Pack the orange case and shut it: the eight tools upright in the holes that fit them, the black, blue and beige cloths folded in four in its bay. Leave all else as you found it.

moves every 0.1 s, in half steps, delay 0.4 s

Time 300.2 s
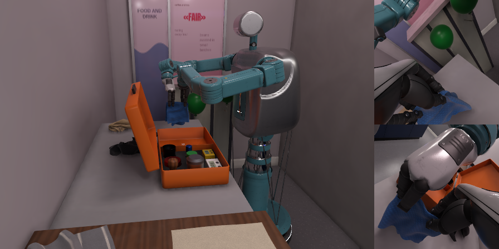C518 R480591617500600500514500401001t516534625i523549625m504550626e507552703 L498591620500600501515501401000t514464625i521449626m504449626e527555530

R520520460 L522520456
R518520456 L518520456
R518518456 L516518456
R516518456 L516518456
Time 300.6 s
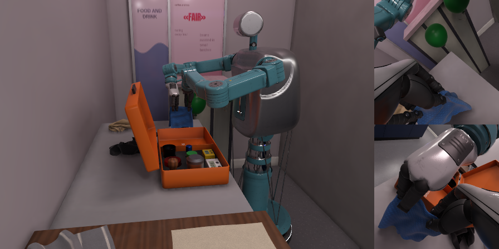C518 R486595609500600500514500401001t516534625i523549625m504550626e506554698 L504595612500600501515501401000t514464625i521449626m504449626e532557521

R516518456 L516518456
R516518456 L516518454
R516518454e496502460 L516518454
R514518454 L514518454
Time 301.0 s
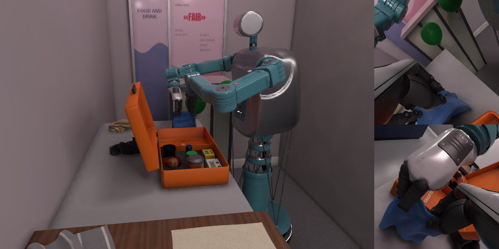C518 R490600600500600500514500401001t516534625i523549625m504550626e505556691 L508600602500600501515501401000t514464625i521449626m504449626e538559513

R512518454 L512518454498502500500
R510516454 L510518454
R508518454 L508518454
R508518454 L506518452
